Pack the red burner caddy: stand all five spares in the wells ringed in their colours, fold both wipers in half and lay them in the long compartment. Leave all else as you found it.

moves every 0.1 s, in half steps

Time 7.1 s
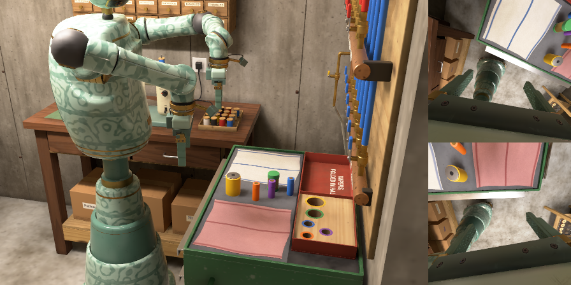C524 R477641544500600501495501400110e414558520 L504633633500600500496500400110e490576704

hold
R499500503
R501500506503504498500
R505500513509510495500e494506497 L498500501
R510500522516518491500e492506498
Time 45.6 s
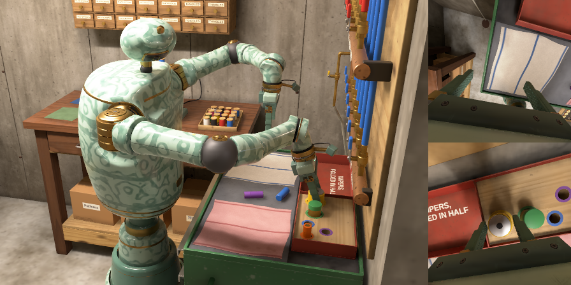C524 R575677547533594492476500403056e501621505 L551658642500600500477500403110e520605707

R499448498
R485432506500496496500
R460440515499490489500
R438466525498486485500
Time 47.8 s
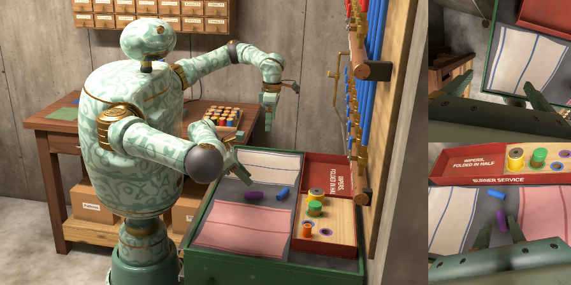C524 R526673565566575504505500400036e492620492 L551658642500600500477500403110e520605707

R504560500499502498500
R502566499
R500552500500500500496
R498530501
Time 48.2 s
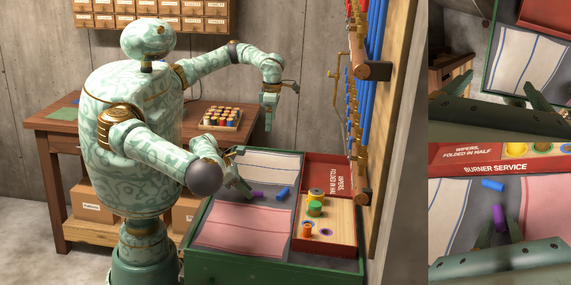C524 R526686565566575503504500400032e492630493 L551658642500600500477500403110e520605707

hold
hold
R500500500500500500487
hold
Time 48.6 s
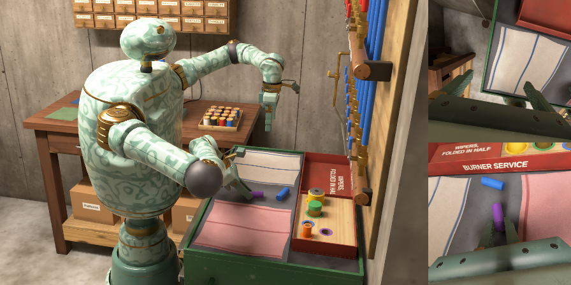C524 R526686566566575503505500400021e492631493 L551658642500600500477500403110e520605707

R500494500
R500460500
R503424498e505440497
R506410494494496501500
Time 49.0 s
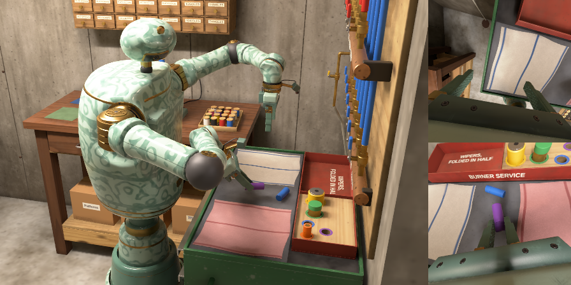C524 R527676565566575503505500400021e492625492 L551658642500600500477500403110e520605707

R509416491486490503500
R515440485478484505500
R518464479472482507500
R519480476470480508500
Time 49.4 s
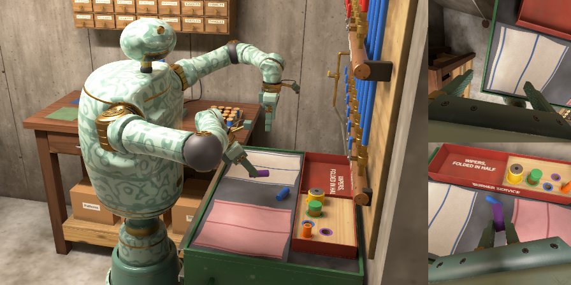C524 R530665562563578497517483403021e492612491 L551658642500600500477500403110e520605707

R519488476470478508500
R518492474469480506500
R518494474469480506500
R518494474470478508500
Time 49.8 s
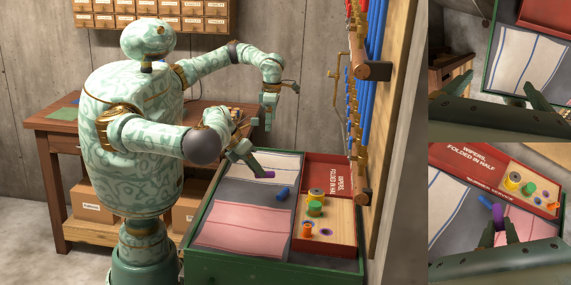C524 R534664557560579490533464413021e491608491 L551658642500600500477500403110e520605707

R521494472470478508500
R522494470470480508500
R524494469471480509500
R525494466469478510500
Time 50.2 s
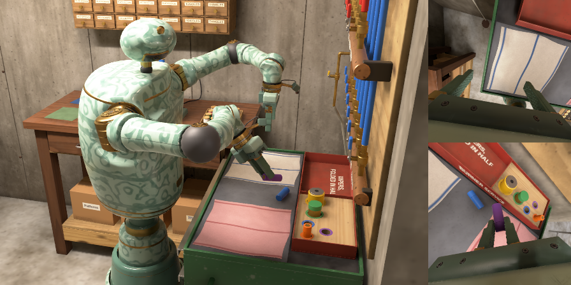C524 R539663550557580482548449429021e490607491 L551658642500600500477500403110e520605707

R526494465469478510500
R528496464472478511500
R530496463472480511500
R532496459472480511500
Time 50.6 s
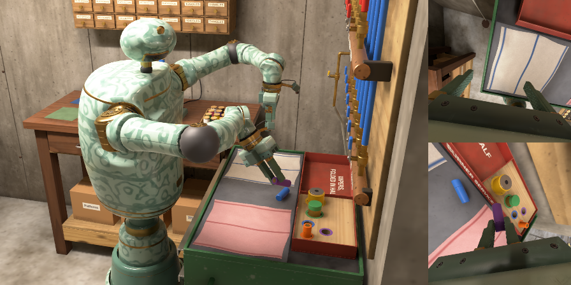C524 R546662542555579473562440450021e490606490 L551658642500600500477500403110e520605707

R535496456471478514500
R536498453471478514500
R537498455471478514500
R533496457474478515500
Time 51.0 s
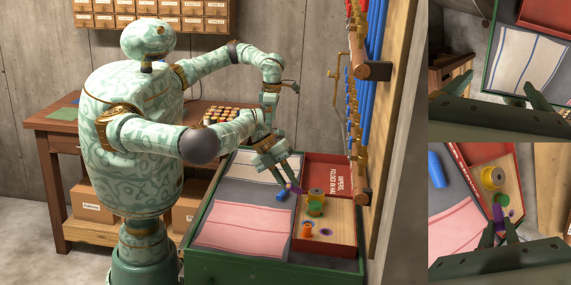C524 R554662533552578466575439474021e489607490 L551658642500600500477500403110e520605707

R532496459474480515500
R531496460472480516500
R530496463472478516500
R526496465473478517500
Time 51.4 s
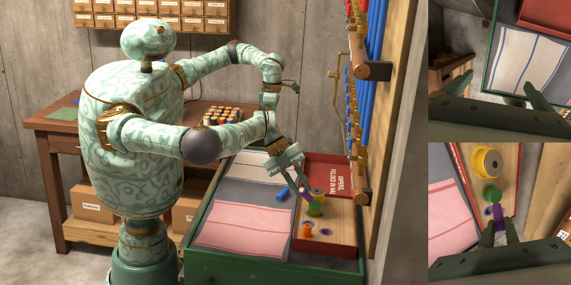C524 R561661525549577458584446498021e490608491 L551658642500600500477500403110e520605707

R525496466473480517500
R522496470473480517500
R521496472476480518500
R519494473476480518500
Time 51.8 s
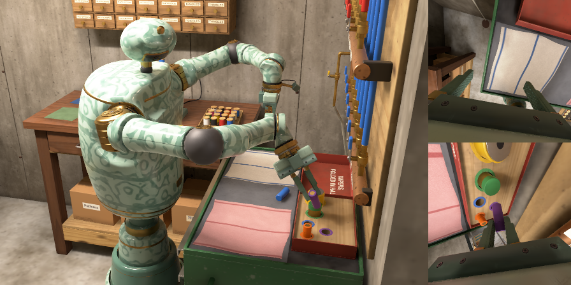C524 R566661519545574451589459520021e492609493 L551658642500600500477500403110e520605707

R518494474474480519500
R516494475475480521500
R517494477475480521500
R515496478475480521500
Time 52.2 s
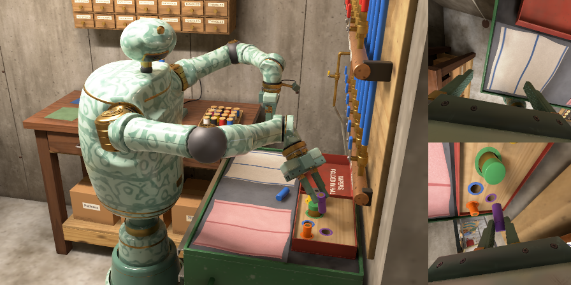C524 R570660513543571444589478540021e494609495 L551658642500600500477500403110e520605707

R515498478475480521500
R515506478477480520500
R516518480477482517500
R510538485483488511500
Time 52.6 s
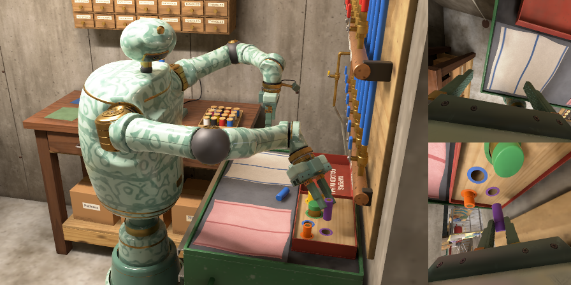C524 R574663509541567438584498553021e496611497 L551658642500600500477500403110e520605707

R505548493491494505500
R499534498
R498512501
R498500501
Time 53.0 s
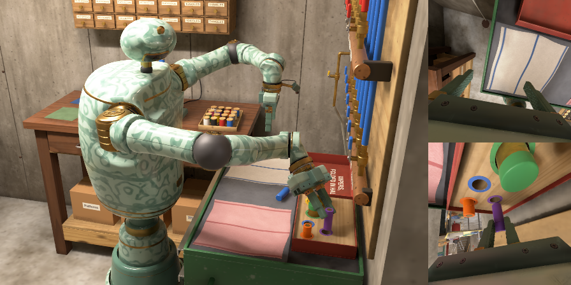C524 R574669508541566437584500555021e497615498 L551658642500600500477500403110e520605707

hold
hold
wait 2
R497504502501500502500
R497510502
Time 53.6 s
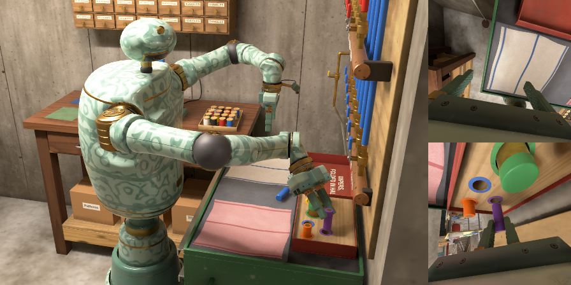C524 R574669509541566437584500555021e497615498 L551658642500600500477500403110e520605707

R497516502
R498518501
R498526501
R500532500
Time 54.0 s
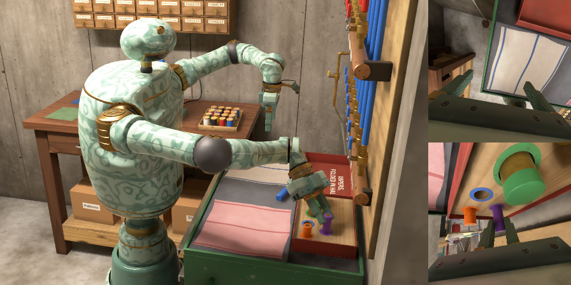C524 R573674509541566437584500555021e497617498 L551658642500600500477500403110e520605707

R500530500
R500520500
R498510501
hold
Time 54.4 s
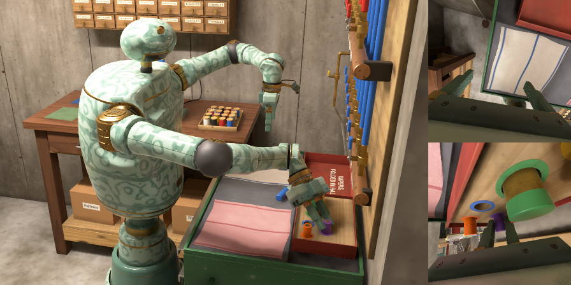C524 R574678509541566437584500555021e498620499 L551658642500600500477500403110e520605707

hold
hold
R499498498500500500509
hold
hold
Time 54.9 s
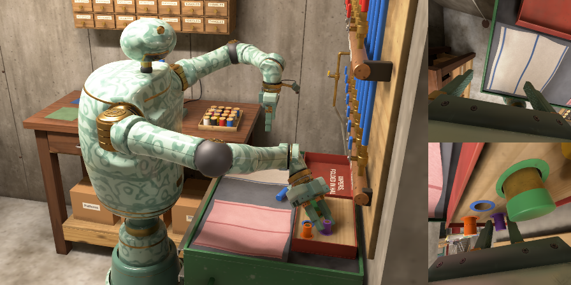C524 R574678509541566437584500555030e497620499 L551658642500600500477500403110e520605707

hold
R498478501
R498440501
R495424512504506500500
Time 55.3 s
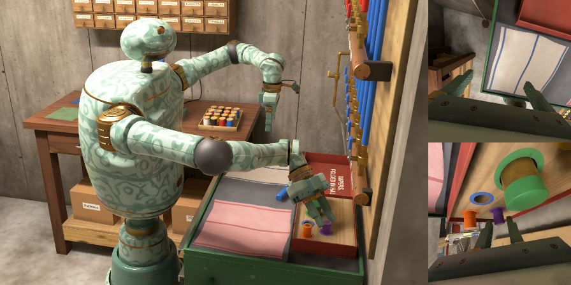C524 R574673509541566437584500555030e497617498 L551658642500600500477500403110e520605707

R490438528512518500500
R488466541518526499500
R488490548520532498500
R485502552520534498500
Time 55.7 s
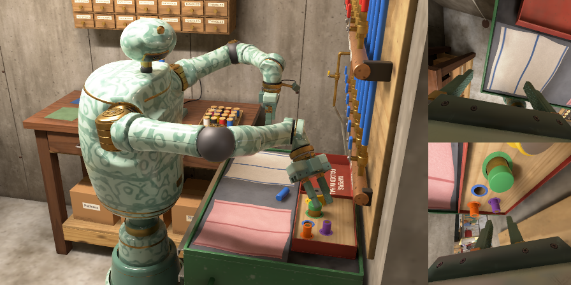C524 R571664516531573439592495540030e500612503 L551658642500600500477500403110e520605707

R484506557520534498500
R481504565518534499500
R480504575518534499500
R479502582516534500500
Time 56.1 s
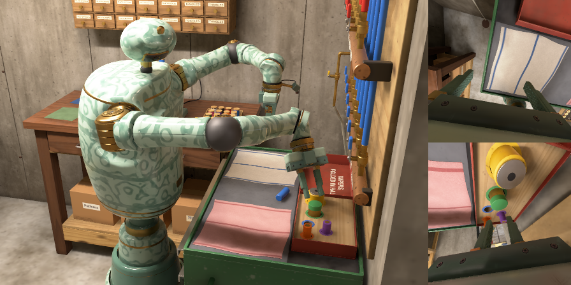C524 R567666530516581444598490515030e504609514 L551658642500600500477500403110e520605707

R478502588514536501500
R478504588513536502500
R478508583511536503500
R478512576511536503503
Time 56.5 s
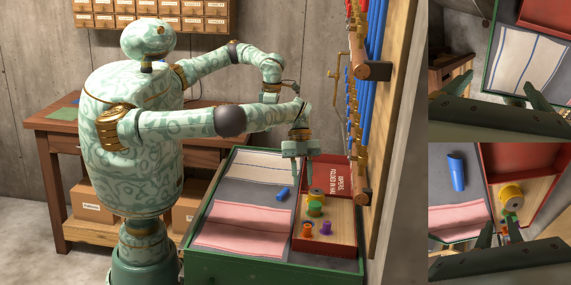C524 R562667548501586449599492488030e508607529 L551658642500600500477500403110e520605707

R479514569509538504500
R479516564507538505500
R479518562507536505500
R482518558506536506503
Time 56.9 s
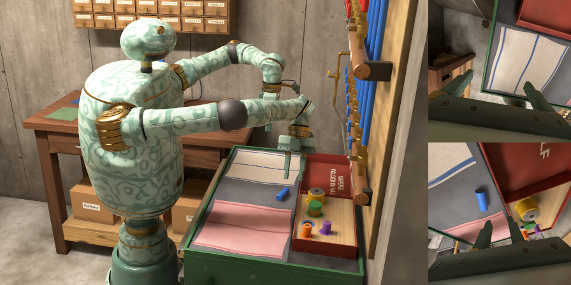C524 R558670562484588456592497461033e509609543 L551658642500600500477500403110e520605707

R483520553505536504500e503536560
R486516540504528503500e502532540
R492508518
hold
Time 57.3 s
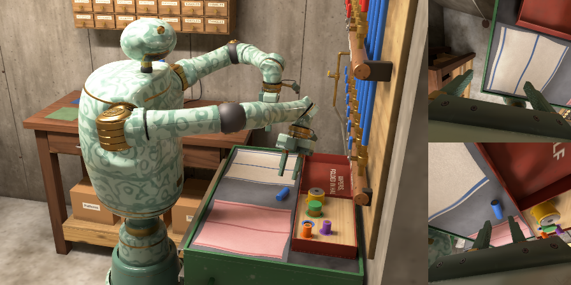C524 R555673570474589462583500444036e509615552 L551658642500600500477500403110e520605707

hold
R500500500501500502500
hold
R498498501500500500500
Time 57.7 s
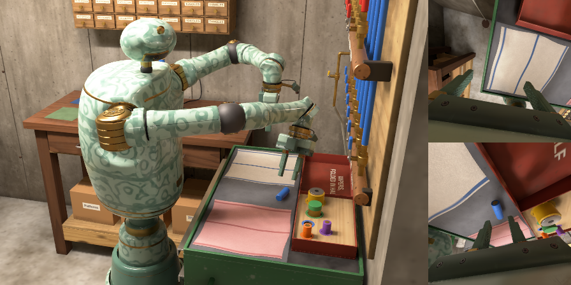C524 R555674570473589462583501444036e509615552 L551658642500600500477500403110e520605707

R499498498
hold
hold
hold
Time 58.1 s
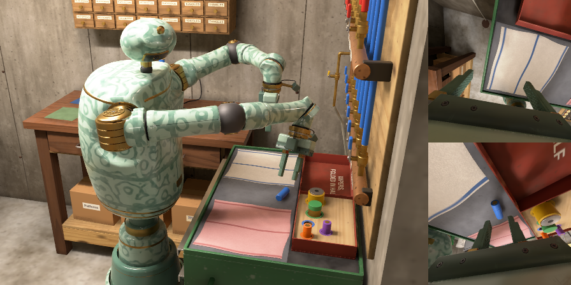C524 R555674570474589462583501444036e509615552 L551658642500600500477500403110e520605707

R496530500500498500500
R494560501500496500500e502546495
R496568500
R499554498500500500496
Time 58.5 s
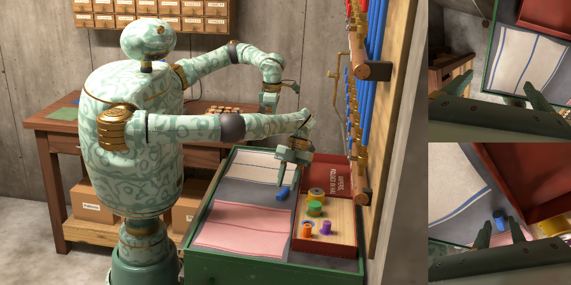C524 R554685570474589462584501445036e509622551 L551658642500600500477500403110e520605707

R500530500
R498512501
hold
hold
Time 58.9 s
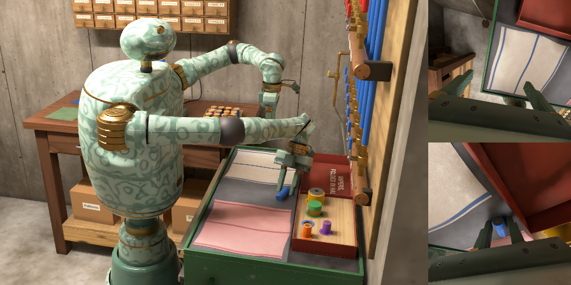C524 R554688570474589462583501445032e509625552 L551658642500600500477500403110e520605707

R500498500
R500498500500500500487
hold
hold
hold
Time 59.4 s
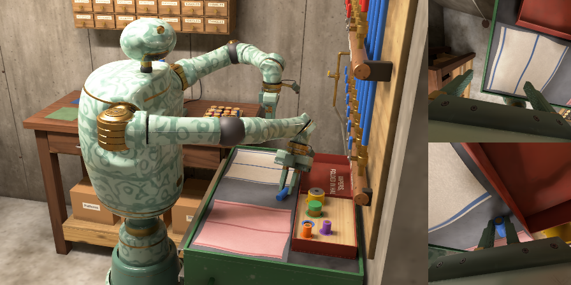C524 R555687570474589462583501445021e509625553 L551658642500600500477500403110e520605707

R500476500
R502438499
R504412495500502496500
R504408491500506488500
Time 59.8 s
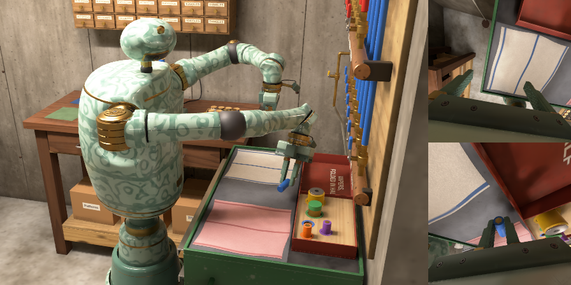C524 R555677570475589462583500445021e509618550 L551658642500600500477500403110e520605707

R505424484501510481500
R506452478502514474500
R506474474500518468500
R506484474501518465500
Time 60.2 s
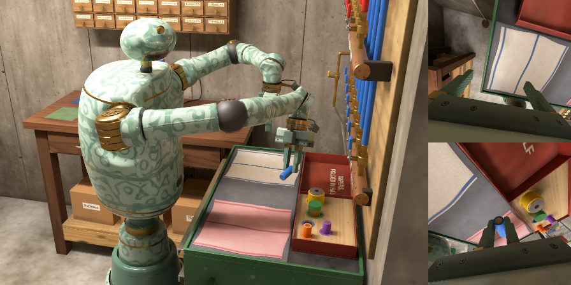C524 R557666565488593464576485437021e509608537 L551658642500600500477500403110e520605707

R505490472502518467500
R505492472502518467500
R506494469502518467500
R506494465504518466500
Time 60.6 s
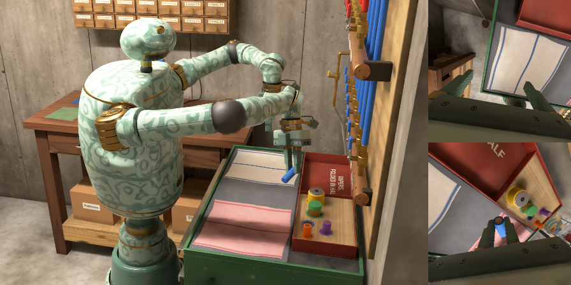C524 R558664559507594466561469427021e506603524 L551658642500600500477500403110e520605707

R505494460505518468500
R505494459507518467500
R506494458507518467500
R504496454508518468500
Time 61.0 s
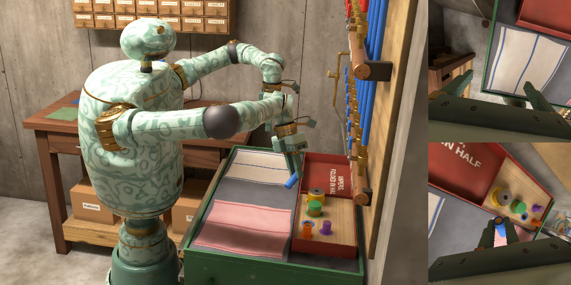C524 R560663551526591469542460418021e502602511 L551658642500600500477500403110e520605707

R505496451509518467500
R506496449511516466500
R503496448511516466500
R502496451511516466500
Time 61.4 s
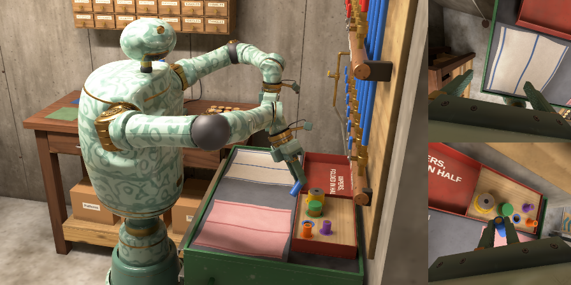C524 R561662540544585472521460411021e495603498 L551658642500600500477500403110e520605707

R504496454512516468500
R504494457514514467500
R503494460516514466500e461516455
R505494463516514466500
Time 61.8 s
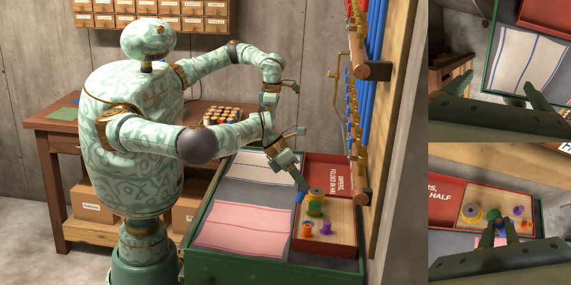C524 R563661531560576474502467406021e487607487 L551658642500600500477500403110e520605707

R504492466517512468500
R501492470517512468500
R501494472517512468500
R502494474518510467500
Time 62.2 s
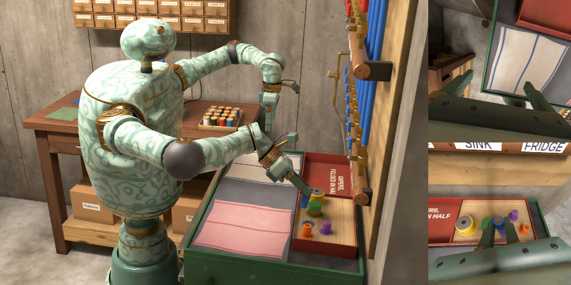C524 R564660524574563477487480403021e480613480 L551658642500600500477500403110e520605707

R502498474518510467500
R502508474519510469500
R500524479515508473500
R499544487509506484500
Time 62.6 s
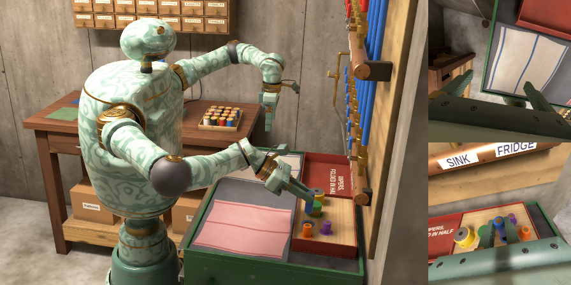C524 R564662519585549479477498403021e473621475 L551658642500600500477500403110e520605707

R500544496
R499524498
hold
hold
